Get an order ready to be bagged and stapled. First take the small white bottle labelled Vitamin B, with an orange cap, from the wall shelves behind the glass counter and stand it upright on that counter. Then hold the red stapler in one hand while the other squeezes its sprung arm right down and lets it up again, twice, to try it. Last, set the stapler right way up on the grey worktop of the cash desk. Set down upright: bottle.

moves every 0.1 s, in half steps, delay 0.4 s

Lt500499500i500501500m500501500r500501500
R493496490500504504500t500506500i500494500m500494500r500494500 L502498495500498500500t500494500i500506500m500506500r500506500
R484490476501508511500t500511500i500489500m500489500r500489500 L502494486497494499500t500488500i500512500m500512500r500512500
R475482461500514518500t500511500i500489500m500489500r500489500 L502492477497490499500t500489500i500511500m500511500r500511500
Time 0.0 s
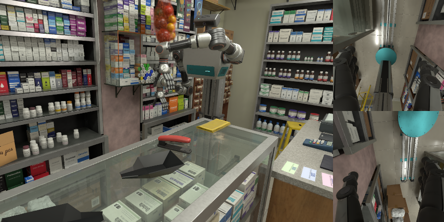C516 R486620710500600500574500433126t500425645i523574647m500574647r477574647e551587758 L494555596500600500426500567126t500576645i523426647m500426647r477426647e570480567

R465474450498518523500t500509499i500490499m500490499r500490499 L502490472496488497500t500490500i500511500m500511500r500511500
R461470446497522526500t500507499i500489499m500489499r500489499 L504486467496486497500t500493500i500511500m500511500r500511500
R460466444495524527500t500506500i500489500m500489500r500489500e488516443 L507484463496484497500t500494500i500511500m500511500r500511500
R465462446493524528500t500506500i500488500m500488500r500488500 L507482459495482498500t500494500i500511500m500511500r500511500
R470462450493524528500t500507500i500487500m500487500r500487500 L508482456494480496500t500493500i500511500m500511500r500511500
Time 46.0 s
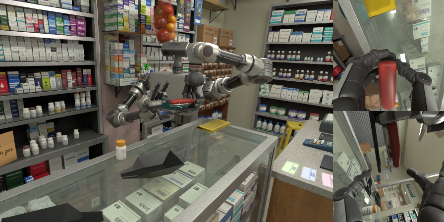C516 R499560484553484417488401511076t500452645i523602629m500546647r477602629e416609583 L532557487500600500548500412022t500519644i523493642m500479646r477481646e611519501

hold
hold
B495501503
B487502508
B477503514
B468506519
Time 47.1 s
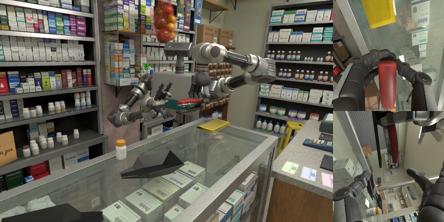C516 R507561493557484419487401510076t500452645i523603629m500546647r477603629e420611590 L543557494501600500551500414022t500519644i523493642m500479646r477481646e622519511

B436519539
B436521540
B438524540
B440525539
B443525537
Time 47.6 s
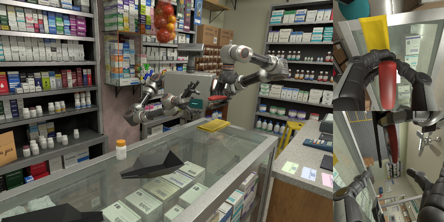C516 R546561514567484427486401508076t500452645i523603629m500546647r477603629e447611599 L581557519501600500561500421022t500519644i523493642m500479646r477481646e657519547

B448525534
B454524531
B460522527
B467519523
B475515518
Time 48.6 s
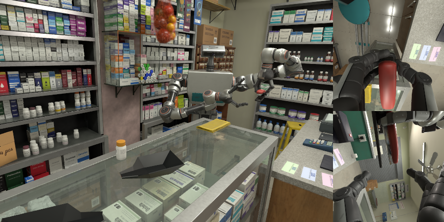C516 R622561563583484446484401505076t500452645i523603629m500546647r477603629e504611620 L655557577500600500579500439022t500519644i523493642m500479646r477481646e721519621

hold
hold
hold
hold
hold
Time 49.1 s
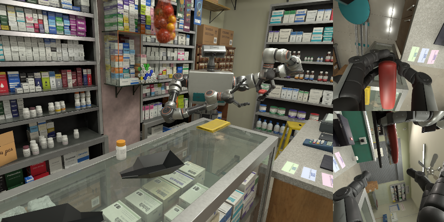C516 R624561564583484447484401504076t500452645i523603629m500546647r477603629e506611621 L656557579501600500580500440022t500519644i523493642m500479646r477481646e723519624

hold
hold
L522524496498494501500
L545550492498488501500
L563566488498486501500
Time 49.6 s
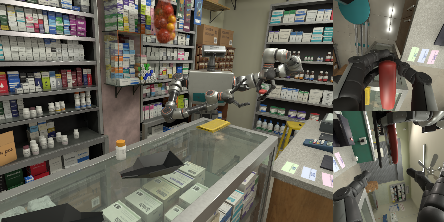C516 R624561565583484447484401504076t500452645i523603629m500546647r477603629e506611621 L657557579501600500580500440022t500519644i523493642m500479646r477481646e723519625

L573574485498484501500
L575578486498482501500
L575576486498482501500
L576576488498482501500
L576576488498482501500
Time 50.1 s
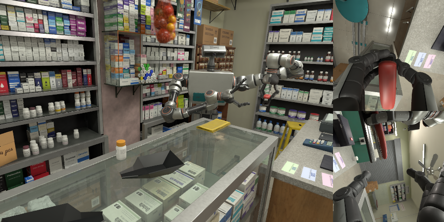C516 R624561565583484447484401504076t500452645i523603629m500546647r477603629e506611621 L665566577500600499584499445022t500519644i523493642m500479646r477481646e729526628

L574576489498480501500
L574576489496480502500
L573578491496480500500
L572580492497480499500
L569582491498480501500
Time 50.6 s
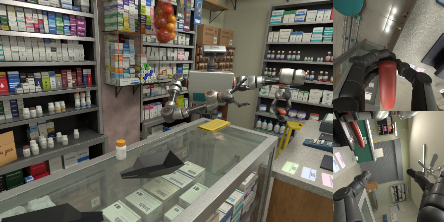C516 R624561565583484447484401504076t500452645i523603629m500546647r477603629e506611621 L687588574499600499592500461022t500519644i523494642m500479646r477481646e739541638

L565586491496478502500
L556590493496476500500
L548592495497476499500
L536586496498482501500
L522578496498488501500
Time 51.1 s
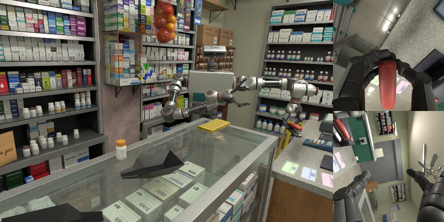C516 R624561565583484447484401504076t500452645i523603629m500546647r477603629e506611621 L707611571499600497598501479022t500519644i523494642m500479646r477481646e744552647

L510562497
L502546499
L500534500497500499500
L498526501
L498518501
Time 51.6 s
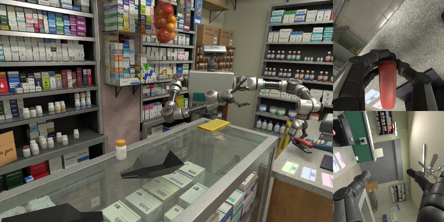C516 R625561565583484447484401504076t500452645i523603629m500546647r477603629e506611621 L719635570499600496600501498022t500519644i523494642m500479646r477481646e745556648

L500512500
L499506498
hold
hold
hold
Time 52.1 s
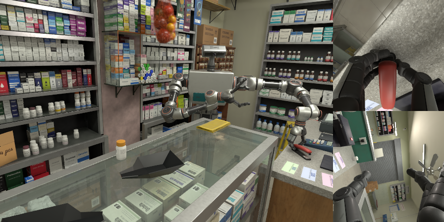C516 R625561565583484447484401504076t500452645i523603629m500546647r477603629e506611621 L719645570499600495600501498022t500519644i523494642m500479646r477481646e744557646

L500504500
L500506500
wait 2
L500508500t500485495m500513496r500513496
Lt500495499m500505499r500504499
Lt500501500i500499500m500499500r500499500
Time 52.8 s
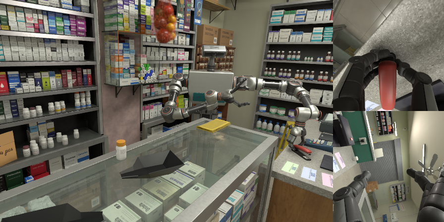C516 R624561565583484447484401505076t500452645i523603629m500546647r477603629e506611621 L719646570499600495600501498022t500519644i523494642m500479646r477481646e744557646

Lt500501500i500498500m500499500r500499500
Lt500502500i500497500m500498500r500498500
L500506500t500502500i500497500m500498500r500498500
Lt500506500i500491501m500494500r500494500
Lt500511500i500483503m500491500r500492500
Li500483503m500494500
Lt500506500i500487503m500498500
hold
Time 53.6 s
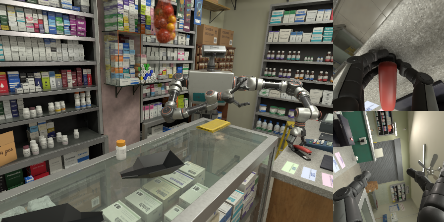C516 R624561565583484447484401504076t500452645i523603629m500546647r477603629e506611621 L719647570499600495600501498028t500522644i523490642m500476646r477478646e744557646

hold
L500496500t500503500i500495500m500498500r500497500
L500476500t500508500i500491500m500492500r500492500
L498454501r500492500
L495432504
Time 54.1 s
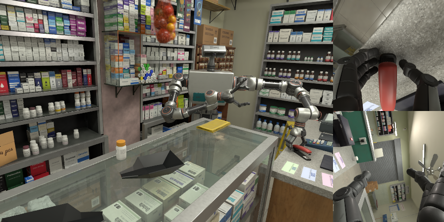C516 R624561565583484447484401504076t500452645i523603629m500546647r477603629e506611621 L719647570499600495600501498044t500531645i523472646m500470646r477470647e744557646

L493416508
L489410510
L486412513
L483424515
L485440514
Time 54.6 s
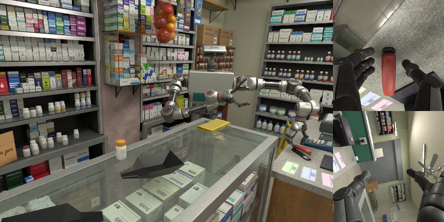C516 R624561565583484447484401504076t500452645i523603629m500546647r477603629e506611621 L719635570499600495600501498058t500538645i523463646m500463646r477463647e745557649

L490466507
hold
hold
hold
hold
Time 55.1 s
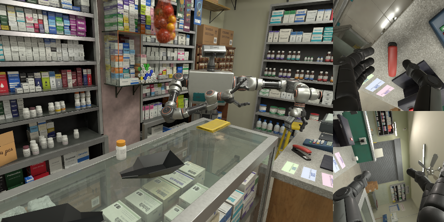C516 R624561565583484447484401505076t500452645i523603629m500546647r477603629e506611621 L715615574499600494600501498059t500539645i523463646m500462646r477462647e746556654

hold
hold
hold
hold
hold
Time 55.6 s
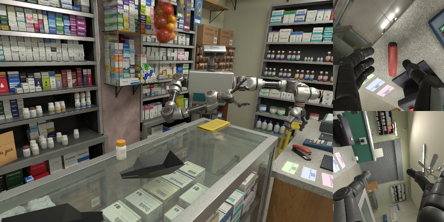C516 R624561565583484447484401504076t500452645i523603629m500546647r477603629e506611621 L715614574499600495600501498059t500539645i523463646m500462646r477462647e746556654

hold
hold
hold
hold
hold
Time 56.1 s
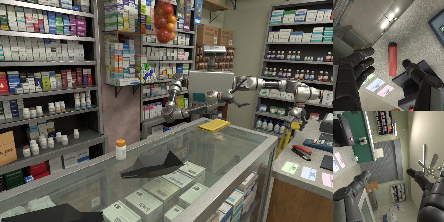C516 R624561565583484447484401504076t500452645i523603629m500546647r477603629e506611621 L715614574499600495600501498059t500539645i523463646m500462646r477462647e746556654

done
